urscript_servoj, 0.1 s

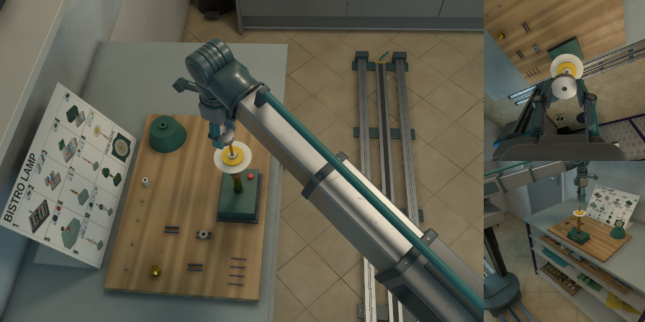R joints -49 104 165 165 0 -103 -19, 550 583 335, 0 1 -100, 93 -37 0, 41. Torso joints 707. Base. Camera -57 397 1218, 52 13 -85, 12 -99 -8
servoj([-0.8604, 1.8074, 0.165, 0.165, 0.0045, -1.8048, -0.3325])
rq_move(147)
set_torso([0.707])
set_base([0.000, 0.000, 0.0000])

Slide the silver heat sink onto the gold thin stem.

servoj([-0.8499, 1.7946, 0.161, 0.161, 0.0009, -1.7950, -0.3435])
rq_move(175)
